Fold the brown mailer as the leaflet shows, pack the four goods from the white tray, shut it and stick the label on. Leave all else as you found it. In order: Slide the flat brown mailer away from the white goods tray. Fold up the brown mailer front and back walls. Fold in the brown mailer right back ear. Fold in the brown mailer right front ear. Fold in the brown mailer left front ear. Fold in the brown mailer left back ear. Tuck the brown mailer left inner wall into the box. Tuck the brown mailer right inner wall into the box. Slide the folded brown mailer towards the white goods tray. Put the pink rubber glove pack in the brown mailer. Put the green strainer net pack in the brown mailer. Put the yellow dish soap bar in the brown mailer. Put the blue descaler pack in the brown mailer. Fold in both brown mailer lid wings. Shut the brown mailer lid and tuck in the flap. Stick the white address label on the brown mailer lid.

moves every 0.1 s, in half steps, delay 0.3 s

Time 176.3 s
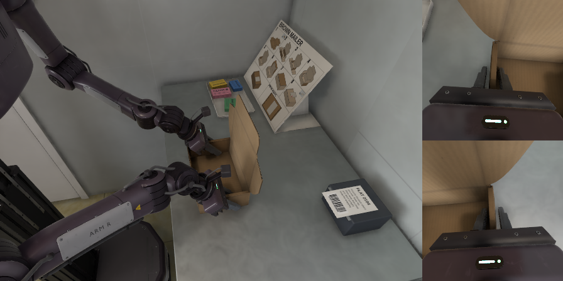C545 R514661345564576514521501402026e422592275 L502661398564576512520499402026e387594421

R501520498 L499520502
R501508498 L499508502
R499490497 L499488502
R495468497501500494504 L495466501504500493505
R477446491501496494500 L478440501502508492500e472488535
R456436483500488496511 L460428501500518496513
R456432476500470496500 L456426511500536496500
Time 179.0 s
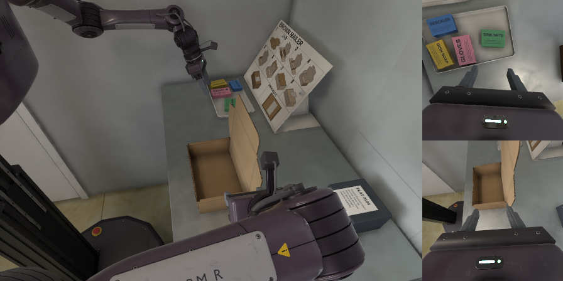C545 R514619326481571568598506520063e459555254 L493645476528596497505496400067e401569458

R498500499 L498500508
hold
hold
hold
hold
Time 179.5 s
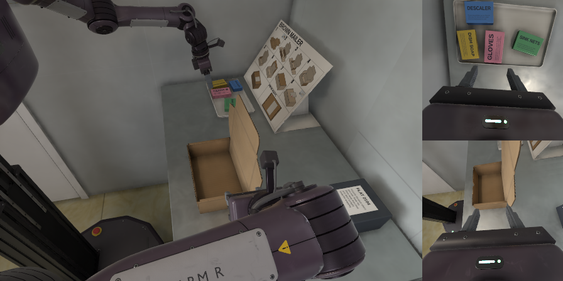C545 R514619326481571568598506520060e459555254 L493646484520598503519499402067e408566457

hold
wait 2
L496496495
hold
hold
L498498499
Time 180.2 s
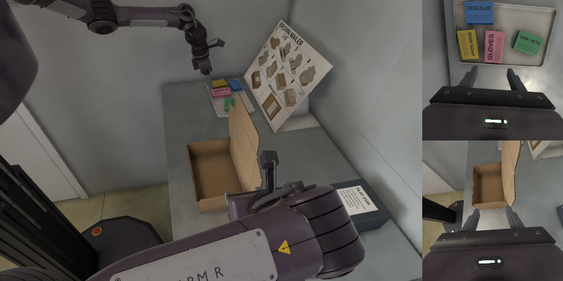C545 R514619326481571568598506520060e459555254 L493646484520598504519500402067e407566457

hold
B503500500
B512500500
B522499500
B530499500
B531499500
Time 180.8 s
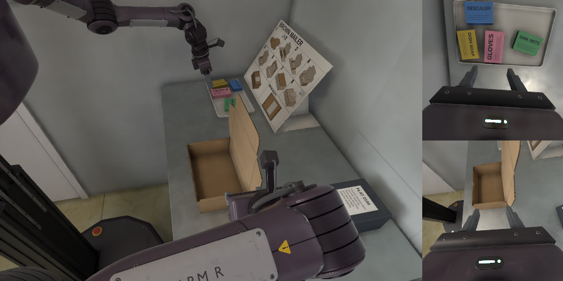C545 R515618326482571568598506520060e461555255 L494646484521598504519500402067e410566458

B526499500
B516500500
hold
hold
hold
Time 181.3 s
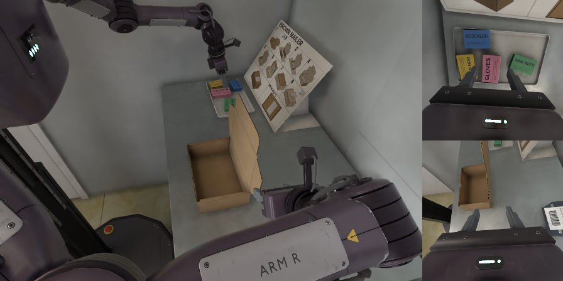C545 R532620329481571568598507520060e474555257 L510647487520598504519500402067e423566460

hold
hold
hold
hold
hold
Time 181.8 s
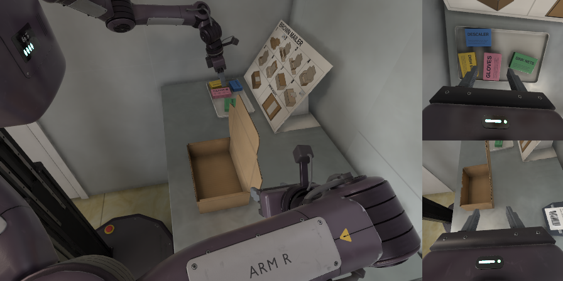C545 R530619329481571568598506520060e474555257 L509646487520598503519499402067e423566460

hold
hold
L497512498
L493528496
L489544496
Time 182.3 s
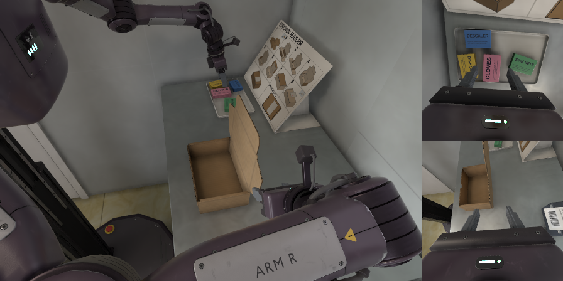C545 R530619328482571568598506520060e474555257 L508646487520598504519500402067e423566460

L486550496
L488546497
L492536498
L497524498
L497514498
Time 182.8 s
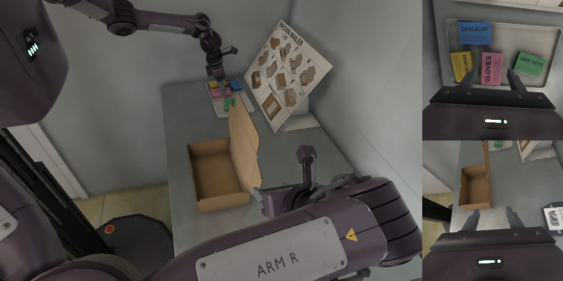C545 R530619329481571568598506520060e474555257 L506658486520598503519499402067e423569458

L499506497
hold
L497498498
L497498498500498500479
hold
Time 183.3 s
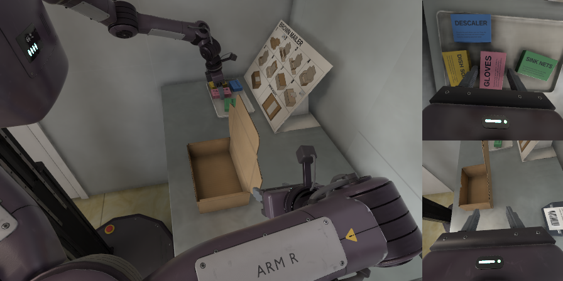C545 R530619329481571568598506520060e474555257 L506662486520598504519500402067e424570457

hold
hold
hold
hold
hold
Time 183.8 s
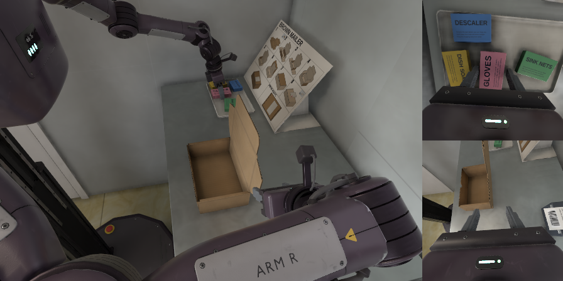C545 R530619329481571568598506520060e474555257 L506662486520598504520500402052e425570456

L497496498501500498494
hold
hold
hold
L498478499
L497458498
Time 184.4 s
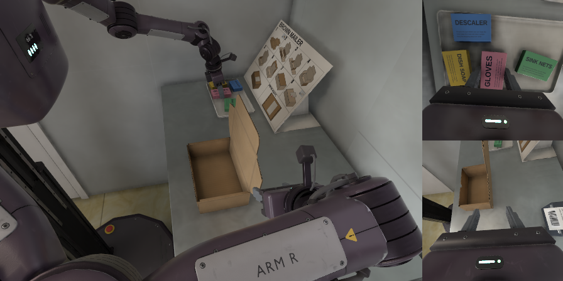C545 R530619329481571568598506520060e474555257 L506662486521598504520500402050e424570457

L493440491
L493432477
L485444442
L480464404
L476478381
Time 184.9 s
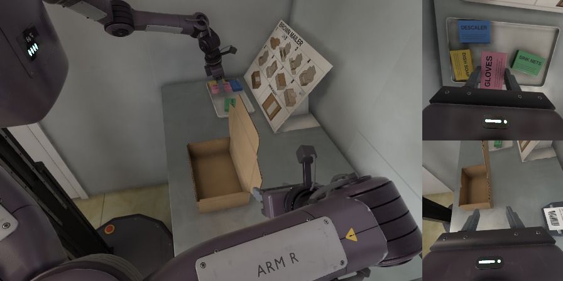C545 R530619329481571568598506520060e474555257 L506651484521598504520500402050e419569460

L473486370
L473490365
L473490365
L472490367
L474490368e518514478
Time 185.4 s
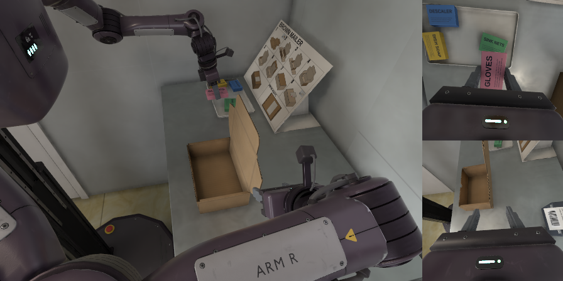C545 R530619328481571568598506520060e474555257 L499644450521598505520500402050e409576456

L482490370e541494494
L490492373e560484496
L501496377e577482488
L510498385e588480478
L518498387499500502500e597476467
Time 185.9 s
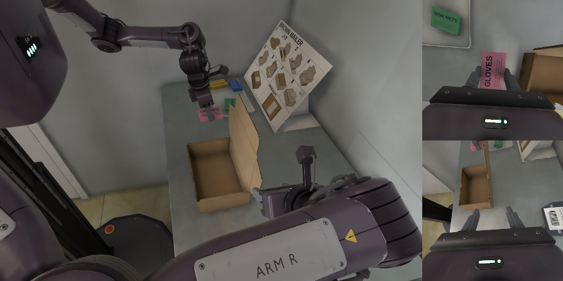C545 R530619328481571568598506520060e474555257 L495642417521598505520500402050e415579451

L523498388e600470457
L524500389e597466446
L526500390e582476430
L526498390e563492414
L524498393e548498408
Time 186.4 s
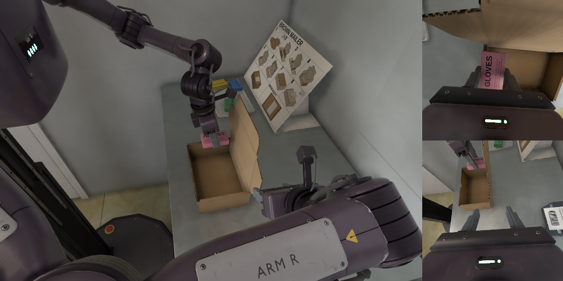C545 R530619328481571568598506520060e474555257 L500642386520598505520500402050e440572441

L519498414
L511498439
L504498470
hold
hold
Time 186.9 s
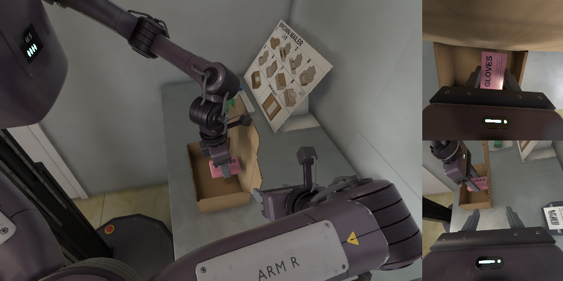C545 R530619328481571568598506520060e474555257 L507643360520598505520501402050e452570420

hold
hold
hold
hold
L498498503
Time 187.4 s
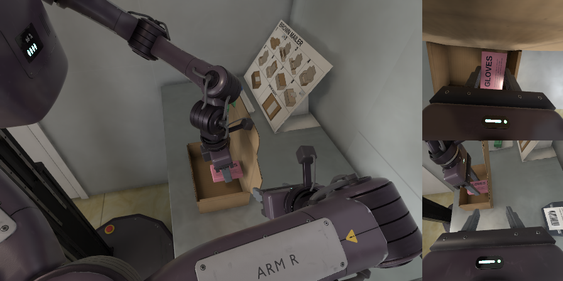C545 R530619328481571568598506520060e474555257 L507643359520598504520500402050e452570419

hold
hold
hold
L497512501
L497530501
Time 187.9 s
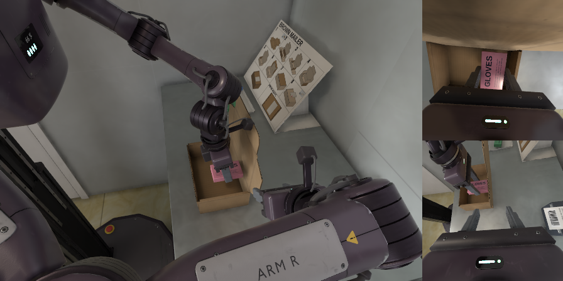C545 R530619328481571568598506520060e474555257 L507643359520598504520500402050e452570420

L497550501
L496564502
L496566502
L497556501
L497536501
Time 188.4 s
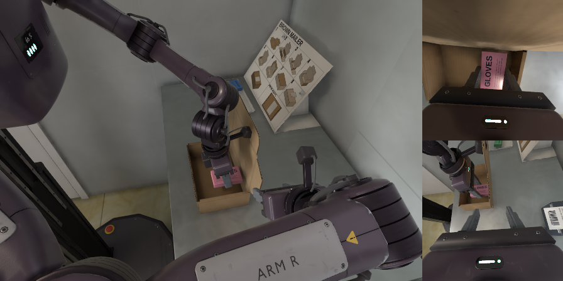C545 R530619328481571568598506520060e474555257 L507653359520598505520501402050e451572419

L496518502
L496506502
hold
hold
hold
